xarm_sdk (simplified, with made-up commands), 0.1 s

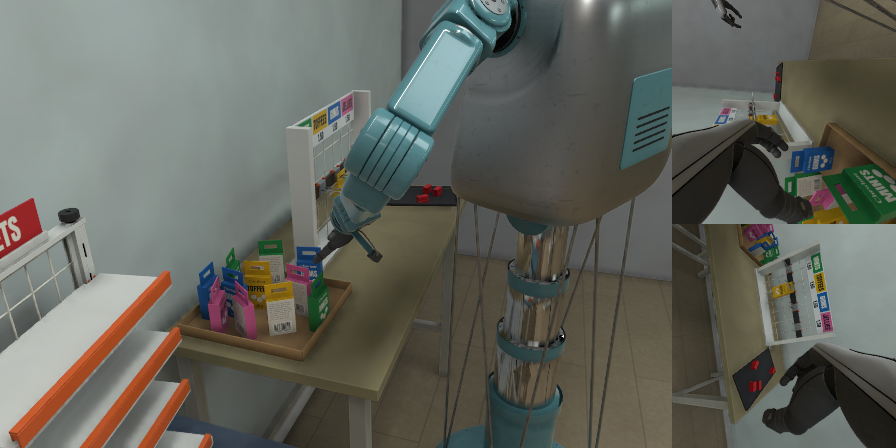R 358 -438 286, 44 -28 -85, 59 80 4, 24, tips 15 20 124, 15 74 126, 6 43 74. L 296 334 173, 60 26 -76, -46 88 -6, 72, tips 15 -3 124, 24 -90 125, 6 -90 125. Base. Camera -557 990 703, 71 -57 -40, -64 -77 -4
right.set_servo_cartesian([358.0, -438.1, 285.8, 177.5, 31.3, 142.2])
right.set_gripper_position(215)
right.move_thumb(15.2, 19.5, 124.5)
right.move_index(15.1, 74.1, 125.7)
right.move_middle(6.1, 43.4, 74.2)
left.set_servo_cartesian([296.4, 333.9, 173.1, -175.1, 40.4, -149.3])
left.set_gripper_position(634)
left.move_thumb(14.8, -3.2, 123.9)
left.move_index(23.7, -89.9, 125.0)
left.move_middle(6.1, -89.7, 125.2)
base.move(0.0, 0.0, 0.0)

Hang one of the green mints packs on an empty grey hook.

right.set_servo_cartesian([358.0, -438.3, 285.7, 177.5, 31.3, 142.2])
right.move_thumb(15.7, 19.1, 124.4)
right.move_index(15.1, 74.2, 125.6)
right.move_middle(6.0, 43.3, 74.2)
left.set_servo_cartesian([284.2, 367.5, 162.4, -178.4, 42.0, -151.4])
left.set_gripper_position(635)
left.move_thumb(14.6, -3.2, 123.8)
left.move_index(23.6, -89.4, 125.0)
left.move_middle(6.0, -89.1, 125.2)
base.move(0.1, -0.1, 0.0)
